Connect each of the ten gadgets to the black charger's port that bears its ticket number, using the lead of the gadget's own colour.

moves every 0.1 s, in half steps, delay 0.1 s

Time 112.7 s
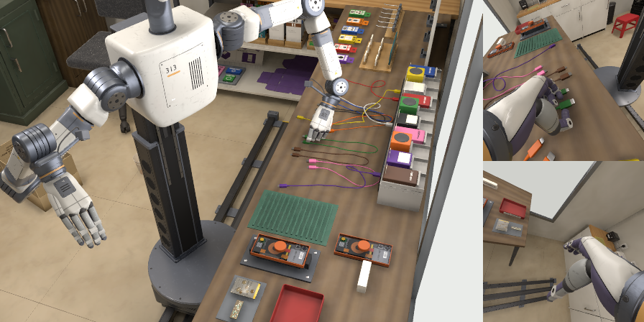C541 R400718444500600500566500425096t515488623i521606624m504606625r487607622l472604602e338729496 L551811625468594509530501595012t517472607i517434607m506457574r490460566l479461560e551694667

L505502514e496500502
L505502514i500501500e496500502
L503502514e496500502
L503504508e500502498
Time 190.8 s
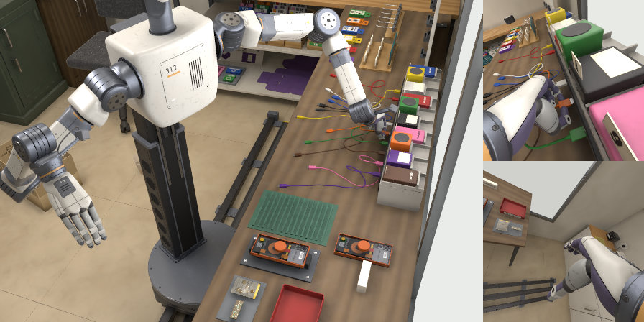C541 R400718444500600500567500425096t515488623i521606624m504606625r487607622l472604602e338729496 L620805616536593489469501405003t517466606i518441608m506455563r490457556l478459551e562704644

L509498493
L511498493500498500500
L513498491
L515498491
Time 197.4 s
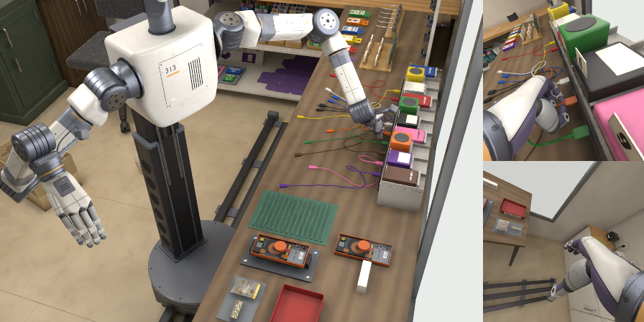C541 R399718444500600500566500425096t515488623i521606624m504606625r487607622l472604602e338729496 L618806616533594490472500404000t516461605i519447608m507454562r490457556l478458551e561705644

L498498496t501508502i498490500m500500507r500502508l501502506
Lt501510501i499488500m500501510r500501506l501502507
L500496498t500509501i499489500r500501503
L498496500i499494500r500500502l500501503
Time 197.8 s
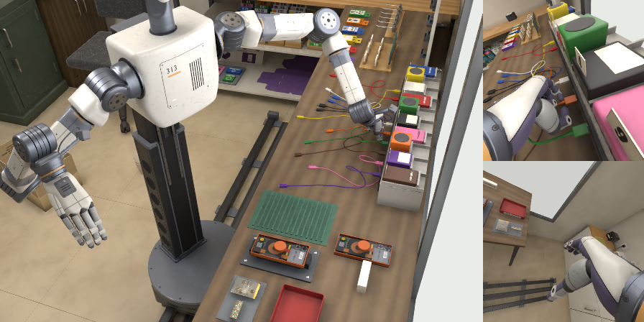C541 R400718444500600500566500425096t515488623i521606624m504606625r487607622l472604602e338729496 L618805615533594490471500404008t517469606i518437608m507456572r490459563l479460557e561705645

L496488502i500498500r500500502
L492480505500502502500i500501500
L486476505500508502500i500501500r500500502
L479476510500516500500
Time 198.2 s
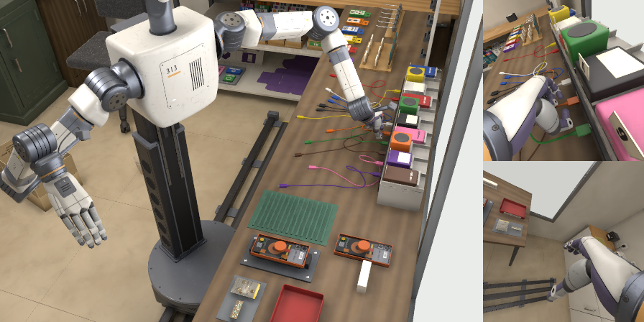C541 R400718444500600500566500425096t515488623i521606624m504606625r487607622l472604602e338729496 L617802616532594490470500405012t518472606i518433608m507456574r490459565l478461559e561703647

L471470513500530500500r500501501
L463466517500544500500
L458462520500562500500
L452460523500574500500
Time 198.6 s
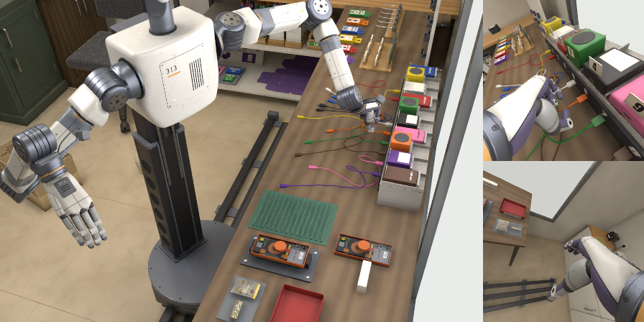C541 R400718444500600500566500425096t515488623i521606624m504606625r487607622l472604602e338729496 L610796618529594482447500415012t518473606i517434608m507456574r490460566l478461559e556698658

L454462522498580500500
L456466520498582500500e422456588
L460470520498584500500e420462574
L461472518498586500500
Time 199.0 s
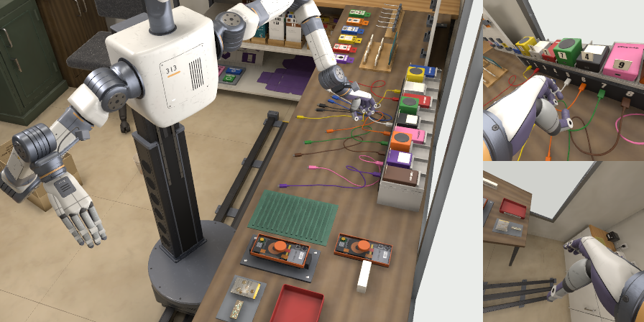C541 R400718444500600500566500425096t515488623i521606624m504606625r487607622l472604602e338729496 L600788622514594469410500457012t518473606i517434608m507456574r490460566l478461559e542689677

L465474517500584500500
L467476517500586500500
L467478515498586500500
L469480513498586500500
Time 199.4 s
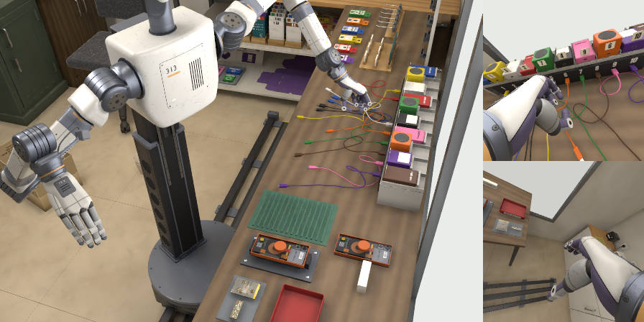C541 R400718444500600500566500425096t515488623i521606624m504606625r487607622l472604602e338729495 L592783625495594467401500517012t518473606i517434608m507456574r490460566l478461559e530681686

L471482513498586502500
L471484511500586502500
L471486509500586502500
L469486509498588502500e521516488
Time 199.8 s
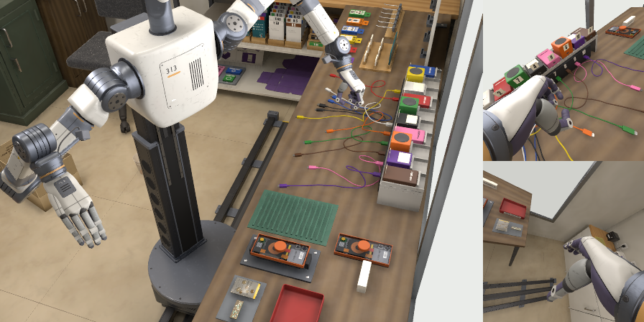C541 R400718444500600500566500425096t515488623i521606624m504606625r487607622l472604602e338729495 L585779628476594477429500571012t518473606i517434608m507456574r490460566l478461559e532675683

L469490507498586502500
L470492507498586502500
L470494507500586502500
L472496505500586502500
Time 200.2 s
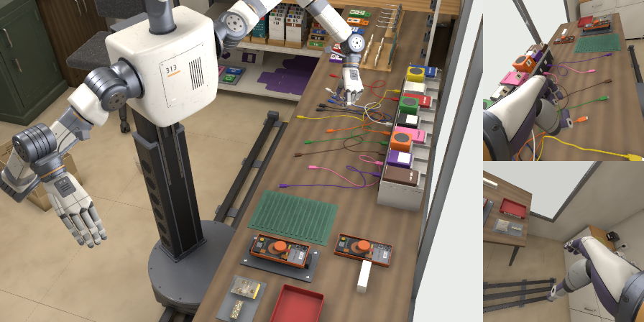C541 R400718444500600500567500425096t515488623i521606624m504606625r487607622l472604602e338729496 L578777631467594494484500599012t518473606i517434608m507456574r490460566l478461559e537679680

L472500505500586502500
L474504504500582500500
L480508502500572500500
L486512501500558502500
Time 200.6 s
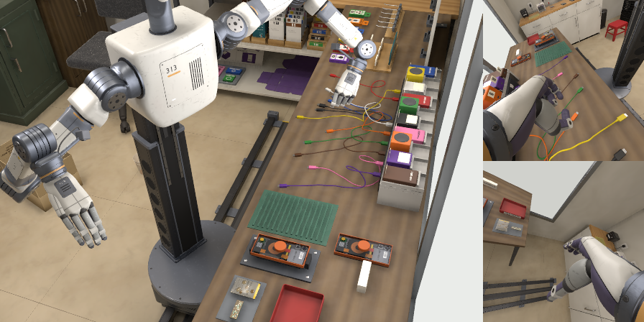C541 R400718444500600500567500425096t515488623i521606624m504606625r487607622l472604602e338729496 L573778633470594514542500591012t518473606i517434608m507456574r490460566l478461559e543684675

L492512501500540502500
L494512499500526500500
L498508498500514500500
hold
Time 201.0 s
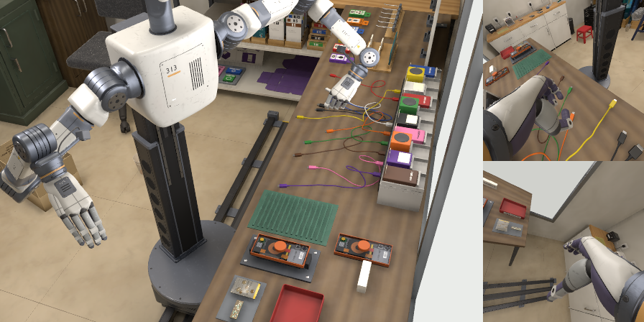C541 R400718444500600500567500425096t515488623i521606624m504606625r487607622l472604602e338729496 L571780633474594522565500576012t518473606i517434608m507456574r490460566l478461559e547689672

hold
hold
B499503500
B494512500
B488524500
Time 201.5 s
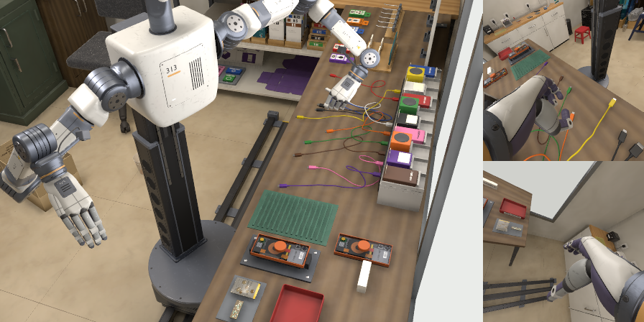C541 R400719444500600500567500425096t515488623i521606624m504606625r487607622l472604602e338729496 L572780634474594523566500576012t518473606i517434608m507456574r490460566l478461559e547689672

B482535500
B476545500
B474551499
B472554499
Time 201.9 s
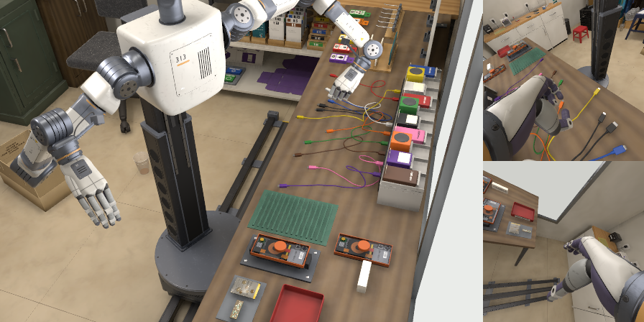C541 R407718462500600500567500425096t515488623i521606624m504606625r487607622l472604602e344729511 L578780651474594523566500576012t518473606i517434608m507456574r490460566l478461559e553689686

L500500500 B472553500
B475550500
B478543500
B482533500
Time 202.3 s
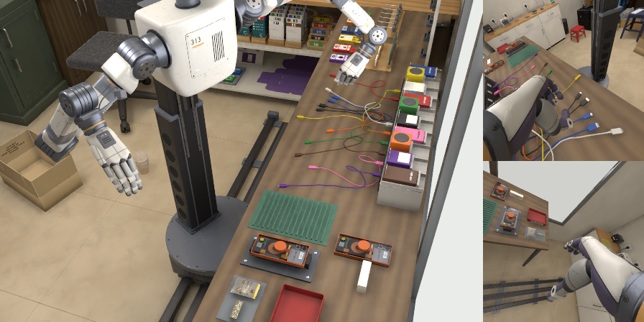C541 R416718486500600500566500425096t515488623i521606624m504606625r487607622l472604602e353729535 L588780675474594522566500576012t518473606i517434608m507456574r490460566l478461559e562689711

B488523500
B495510499
hold
hold
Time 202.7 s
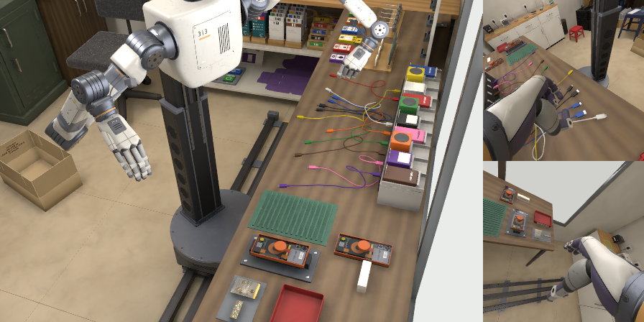C541 R419718495500600499566499425096t515488623i521606624m504606625r487607622l472604602e357729547 L591781684474594522566501575012t518473606i517434608m507456574r490460566l478461559e566689722

hold
hold
hold
hold
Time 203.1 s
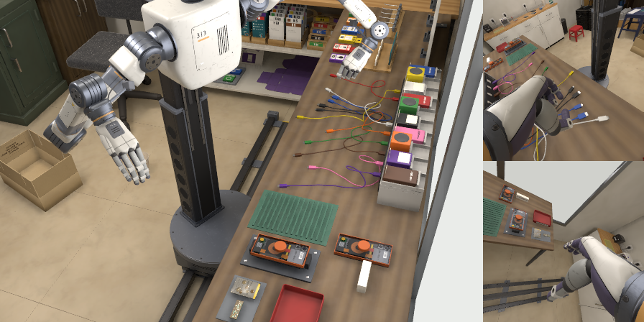C541 R418718494500600500566500425096t515488623i521606624m504606625r487607622l472604602e357729546 L591780683474594522566500575012t518473606i517434608m507456574r490460566l478461559e566689721

hold
hold
L500504500
L500514502
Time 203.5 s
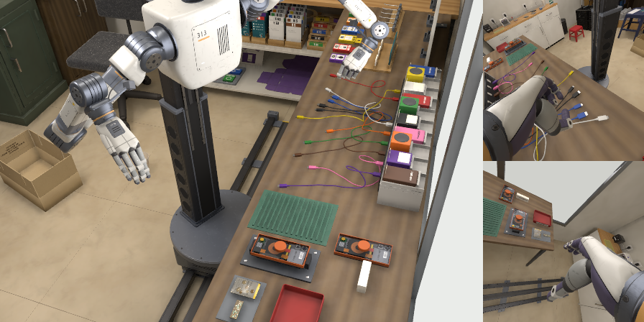C541 R419718494500600500566500425096t515488623i521606624m504606625r487607622l472604602e357729546 L591780683474594522566500575012t518473606i517434608m507456574r490460566l478461559e566689721

L500544504
L500572502
L498584500
L500580500
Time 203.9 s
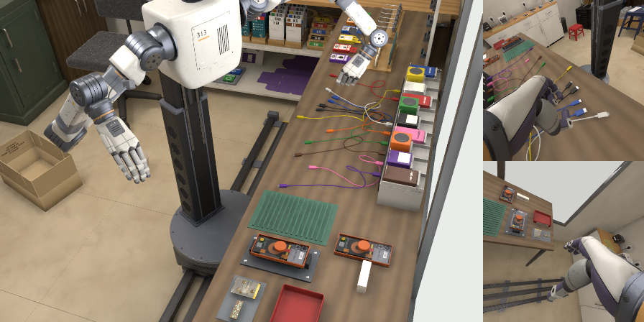C541 R419718494500600500566500425096t515488623i521606624m504606625r487607622l472604602e357729546 L591791683474594522566500575012t518473606i517434608m507456574r490460566l478461559e569693718

L500564502
L500542502
L500520500
hold
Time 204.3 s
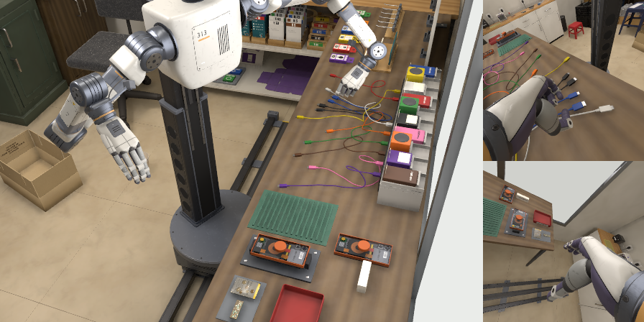C541 R419718494500600500566500425096t515488623i521606624m504606625r487607622l472604602e357729546 L591802684474594522566500575012t518473606i517434608m507456574r490460566l478461559e571701713

hold
hold
L489514509
L480526518
L476532520
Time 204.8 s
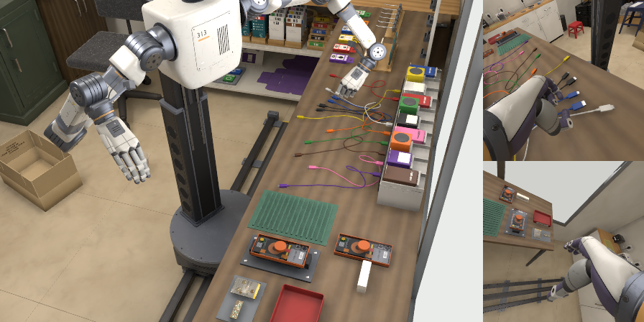C541 R419718494500600500566500425096t515488623i521606624m504606625r487607622l472604602e357729546 L590804684474594522566500575012t518473606i517434608m507456574r490460566l478461559e572702713

L483528516
L491522509
L496516504
L500510502
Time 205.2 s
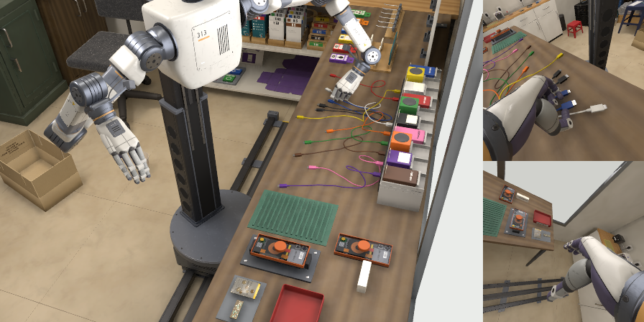C541 R419718494500600500566500425096t515488623i521606624m504606625r487607622l472604602e357729546 L586809688474594522566500575012t518473606i517434608m507456574r490460566l478461559e571703713

L500506502
L502502504
L507502505
L509502509
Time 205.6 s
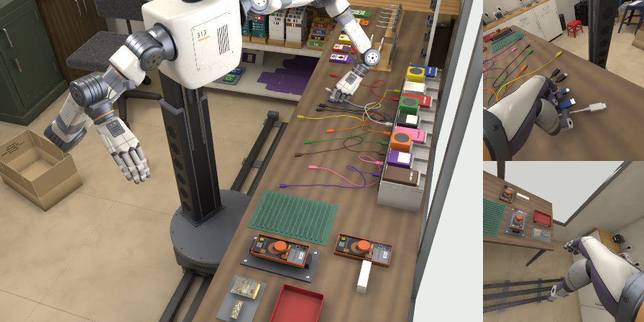C541 R419718494500600500566500425096t515488623i521606624m504606625r487607622l472604602e357729546 L586811688474594522566500575012t518473606i517434608m507456574r490460566l478461559e571704712

L509502509
L509500511
L507502509
L505504508
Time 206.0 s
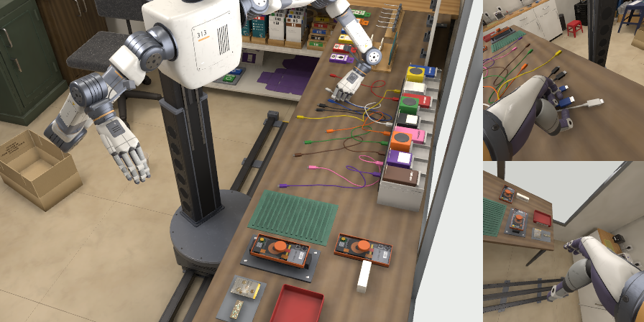C541 R419718494500600500566500425096t515488623i521606624m504606625r487607622l472604602e357729546 L588811690474594522566500575012t518473606i517434608m507456574r490460566l478461559e572705712

L502508502
L500510500
L500508500
hold
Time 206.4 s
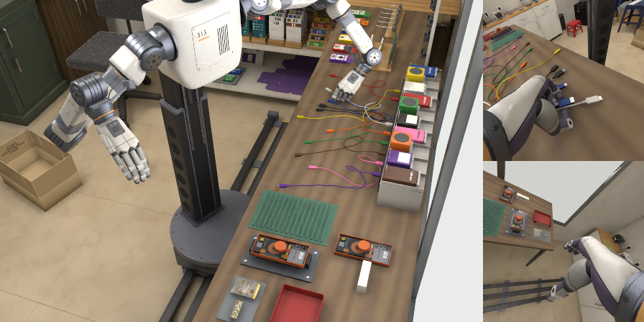C541 R419718494500600500566500425096t515488623i521606624m504606625r487607622l472604602e357729546 L589812691474594522566500575012t518473606i517434608m507456574r490460566l478461559e572706711

L500504500
hold
hold
Lt500495500i501505500
hold
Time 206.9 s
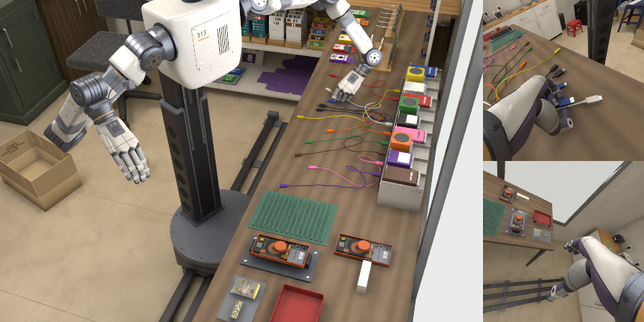C541 R419718494500600500566500425096t515488623i521606624m504606625r487607622l472604602e357729546 L589812691474594522566500575012t518472606i517434608m507456574r490460566l478461559e572706711

L500504500500502500500
Li500505500
Li499500500
Lt500501500
